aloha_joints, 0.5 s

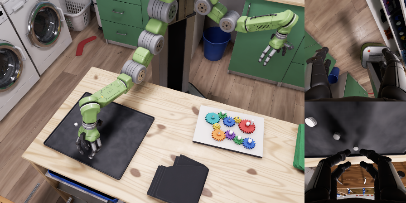R joints 66 40 11 56 152 101 52, 361 -797 59, 20 -33 -92, 85 52 0, 21, tips 18 -19 146, 18 19 146, -18 19 147, -18 -19 147. L joints 26 -34 89 63 71 -161 135, 397 349 97, 0 0 -100, 0 -100 0, 126, tips 18 74 147, 18 -74 147, -18 -74 147, -18 74 147. Torso joints 641. Base. Camera 1037 -808 1148, -55 30 -78, 52 85 -4
[0.450, -0.599, 1.555, 1.091, 1.244, -2.806, 2.365, 1.00, 0.018, 0.074, 0.147, 0.018, -0.074, 0.147, -0.018, -0.074, 0.147, -0.018, 0.074, 0.147, 1.151, 0.693, 0.195, 0.970, 2.647, 1.758, 0.901, 0.17, 0.018, -0.019, 0.146, 0.018, 0.019, 0.146, -0.018, 0.019, 0.147, -0.018, -0.019, 0.147, 0.641, 0.000, 0.000, 0.000]

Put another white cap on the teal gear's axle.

[0.449, -0.599, 1.555, 1.091, 1.244, -2.806, 2.365, 1.00, 0.018, 0.074, 0.147, 0.018, -0.074, 0.147, -0.018, -0.074, 0.147, -0.018, 0.074, 0.147, 1.147, 0.708, 0.181, 0.951, 2.656, 1.734, 0.914, 0.17, 0.018, -0.019, 0.146, 0.018, 0.018, 0.146, -0.018, 0.019, 0.147, -0.018, -0.019, 0.147, 0.641, 0.000, 0.000, 0.000]
